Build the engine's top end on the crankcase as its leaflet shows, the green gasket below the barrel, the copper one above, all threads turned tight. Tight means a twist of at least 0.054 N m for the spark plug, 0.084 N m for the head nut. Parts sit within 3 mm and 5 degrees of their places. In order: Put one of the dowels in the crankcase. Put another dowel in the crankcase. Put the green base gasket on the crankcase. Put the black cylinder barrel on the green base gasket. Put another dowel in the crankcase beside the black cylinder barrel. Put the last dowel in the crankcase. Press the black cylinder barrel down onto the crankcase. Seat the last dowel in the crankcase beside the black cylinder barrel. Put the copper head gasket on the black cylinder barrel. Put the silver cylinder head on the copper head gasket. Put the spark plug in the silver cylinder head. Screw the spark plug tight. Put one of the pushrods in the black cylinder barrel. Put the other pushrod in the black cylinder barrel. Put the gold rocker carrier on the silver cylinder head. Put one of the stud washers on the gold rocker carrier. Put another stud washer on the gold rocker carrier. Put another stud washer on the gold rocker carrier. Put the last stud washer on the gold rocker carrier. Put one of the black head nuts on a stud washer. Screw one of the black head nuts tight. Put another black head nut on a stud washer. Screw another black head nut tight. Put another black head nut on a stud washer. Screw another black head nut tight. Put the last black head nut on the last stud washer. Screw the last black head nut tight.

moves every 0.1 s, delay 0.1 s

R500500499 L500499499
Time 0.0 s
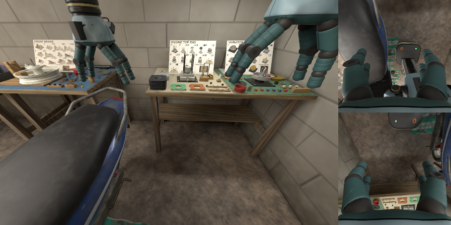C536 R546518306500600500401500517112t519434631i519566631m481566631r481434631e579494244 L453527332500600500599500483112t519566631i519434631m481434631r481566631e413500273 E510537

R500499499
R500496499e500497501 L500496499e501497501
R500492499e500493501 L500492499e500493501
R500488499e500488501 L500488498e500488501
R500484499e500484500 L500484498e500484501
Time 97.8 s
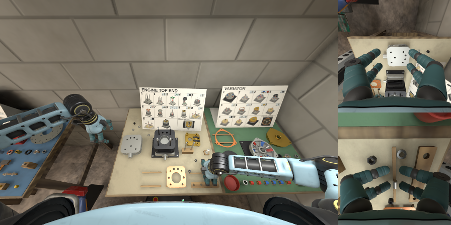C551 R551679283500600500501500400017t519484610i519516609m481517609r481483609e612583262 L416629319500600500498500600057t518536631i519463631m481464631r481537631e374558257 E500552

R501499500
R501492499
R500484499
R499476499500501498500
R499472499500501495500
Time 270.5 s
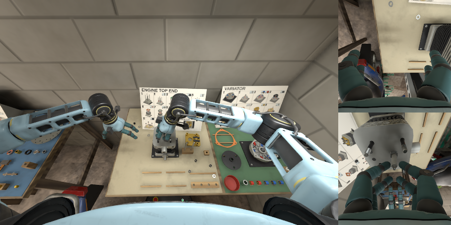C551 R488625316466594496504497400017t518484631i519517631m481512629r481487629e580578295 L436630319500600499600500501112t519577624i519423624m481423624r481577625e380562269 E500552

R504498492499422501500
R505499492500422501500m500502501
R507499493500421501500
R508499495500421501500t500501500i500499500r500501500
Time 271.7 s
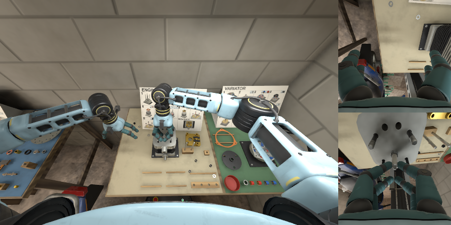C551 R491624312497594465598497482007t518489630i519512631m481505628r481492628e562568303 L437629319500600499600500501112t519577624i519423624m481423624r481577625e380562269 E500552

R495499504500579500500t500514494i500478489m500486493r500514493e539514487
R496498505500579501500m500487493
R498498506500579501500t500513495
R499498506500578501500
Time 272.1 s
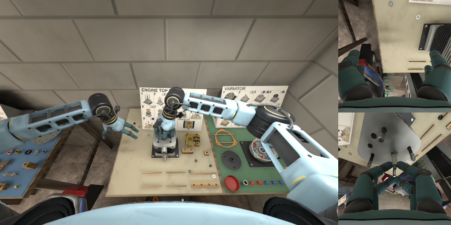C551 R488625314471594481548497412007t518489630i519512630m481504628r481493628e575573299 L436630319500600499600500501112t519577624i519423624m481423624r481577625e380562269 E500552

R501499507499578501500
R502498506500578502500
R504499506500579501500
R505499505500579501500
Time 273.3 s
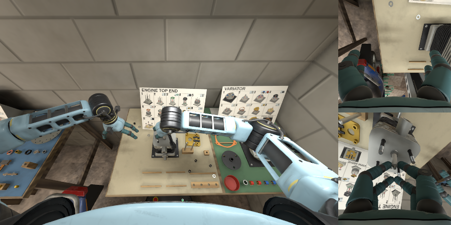C551 R490625320481594530412498453011t519487631i519514631m481506628r481491628e575585294 L436630319500600499600500501112t519577624i519423624m481423624r481577625e380562270 E500552

R496499493500426501500i500501500
R497499492500426501500t500499500i500501500m500505501r500498501
R499499492500426501500t500499500m500507502r500496502
R500499492499427501500t500498500i500501500m500508502r500495502
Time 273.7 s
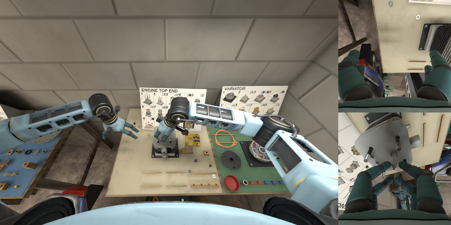C551 R488625317466594506476498403015t519485631i519516631m481509629r481489628e581580294 L436630319500600499600500501112t519577624i519423624m481423624r481577625e380562269 E500552

R501499492499427501500r500495502
R503499492499426501500m500504501
R504499492500426501500r500497501
R506498493500426501500
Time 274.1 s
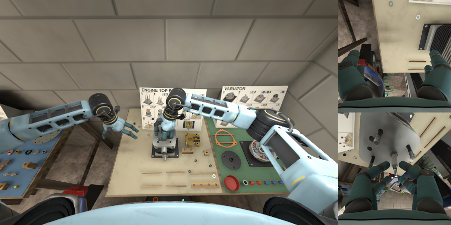C551 R489625314473594478556497417018t519483631i519517631m481516630r481485630e576576297 L436630319500600499600500501112t519577624i519423624m481423624r481577625e380562269 E500552

R507499494500426500500t500502500i500498500m500499500r500501500
R508499496500426500500t500504500i500495500m500496500r500504500
R509500496500427500500r500501500
R507499498500443500500t500504500i500495500m500496500
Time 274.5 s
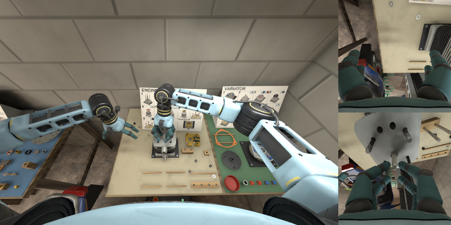C551 R491625312498593464599497487013t519485631i519514631m481515631r481485631e565572301 L436630319500600499600500501112t519577624i519423624m481423624r481577625e380562269 E500552

R505498499500466500500t500504500i500498500m500496500
Rt500503499i500494498m500496499r500506498
Rt500508497i500486494m500488495r500516495
Rt500512494i500478489m500482491r500523490
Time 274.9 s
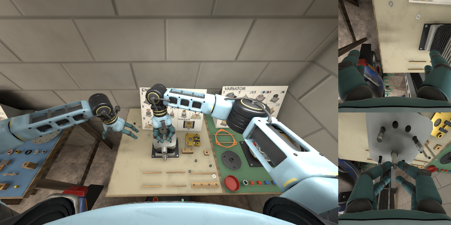C551 R493624312512593466596497526009t519488631i519513632m481510630r481485630e558569303 L437630319500600499600500501112t519577624i519423624m481423624r481577625e380562269 E500552

Rt500513494i500478489m500483491r500520491
R500500499501507500500t500515493i500477488m500486492r500515492
R498499499501528500500t500514494
R496499499500549500500
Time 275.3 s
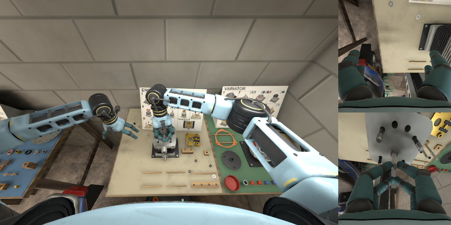C551 R493625312511593466597497522006t519489630i519511631m481505628r481494628e558569303 L436630319500600499600500501112t519577624i519423624m481423624r481577625e380562269 E500552

R494499501500565500500m500486493
R494499502500571501500
R495499503500573501500e537515489
R496499505500574501500
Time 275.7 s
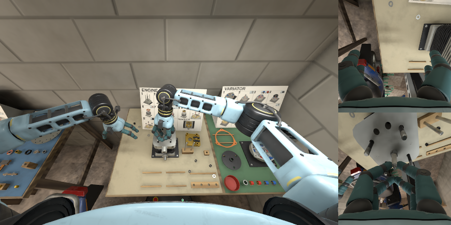C551 R490625313487594468589497454006t518489630i519511631m481504628r481494628e566572301 L436630319500600499600500501112t519577624i519423624m481423624r481577625e380562269 E500552

R497499506499574501500
R498499506500574501500
R500499507500574501500
R502499507500574501500
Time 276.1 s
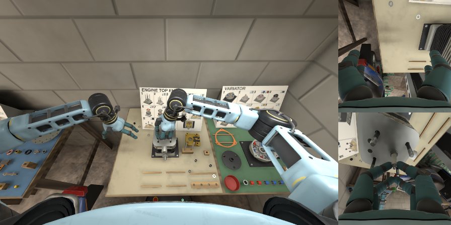C551 R488624315467594489525497403006t517488631i519511631m481504628r481494628e578576297 L436629319500600499600500501112t519577624i519423624m481423624r481577625e380562269 E500552

R503499507500574501500
R505499506500574501500
R508499505500574501500
R510499503500574501500i499480490
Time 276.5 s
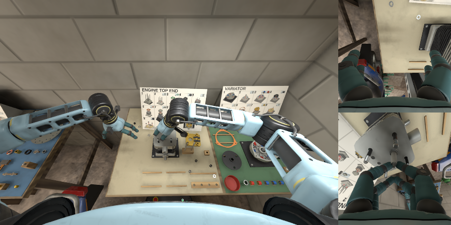C551 R489624319469594517445497417003t517490630i519509630m481504628r481494628e581579294 L437630319500600499600500501112t519577624i519423624m481423624r481577625e381562269 E500552

R511499501500574500500
R510499498500560500500t501507496i499488494m500491495r500510495e470519498
R505499494501518499500t500501499i500498499m500498499r500502499e489510497
R501499492501475499500t500497501i500503501m500502500r500498500e510498498
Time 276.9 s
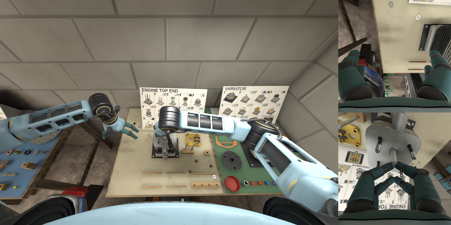C551 R491624320488593534403496477000t517493629i519507629m481505628r481493628e574584293 L437630318500600499600500500112t519577624i519423624m481423624r481577625e380562268 E500552

R498499490500444499500t500495501i500506501m500503500r500496500
R497499490500431499500t502498501i500501500m500504502r500495502
R497499491500426500500t502506498i500489496m500495499r500505499
R497499494500432501500t502513495i500480491m500487495r500514495
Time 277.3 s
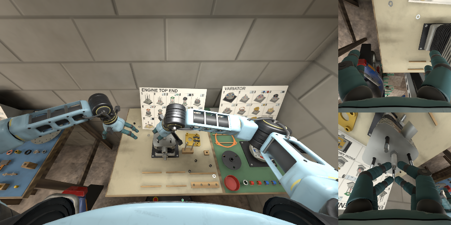C551 R489624319473594523430498429010t517487631i519513631m481508629r481489629e578583294 L436629319500600500600500500112t519577624i519423624m481423624r481577625e380562269 E500552

R498499496500453501500t501516492i500476488m500481490r500519491
R499499498500475501500m500484491r500516492
Rt499514494i500477489m500486492r500514493
Rt499510496i501482492m500491495r500509496
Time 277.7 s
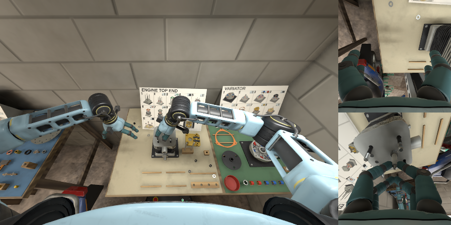C551 R488624317465593507473497404006t519489630i519512631m481504628r481493628e581579294 L436630319500600499600500501112t519577624i519423624m481423624r481577625e380562269 E500552

Rt499511495i501480490m500488494r500511494
Rt499513494i501476488m500486492r500514493
R501499500500510500500t499516492i501472484m500481489r500519489
R502499501500523500500t499517492i502472483
R502499502500535500500i502472483
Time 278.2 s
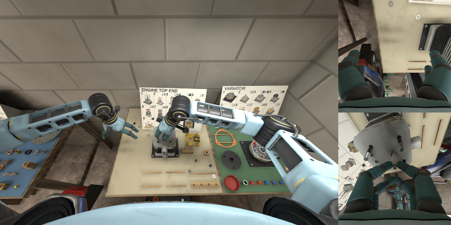C551 R488624317465593507472497404006t519489630i519511631m481504628r481494628e581579294 L436629319500600499600500501112t519577624i519423624m481423624r481577625e380562269 E500552

R503499502500541500500i502472483
R503499502500534500500i502472484
Ri502473484
R501499500501509500500t500514494i503477488m500486492r500514492
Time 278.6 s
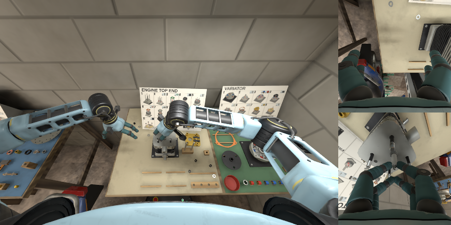C551 R489624319470593520437497423006t518489630i519511631m481504628r481494628e580582294 L436629319500600499600500501112t519577624i519423624m481423624r481577625e380562269 E500552

Rt501510496i503483492m500492496r500508496
Rt501512495i503481491m500489494r500511495
R501499499t501514494i503478489m500486493r500514493
Rt501516493i503476487m500484491r500517491
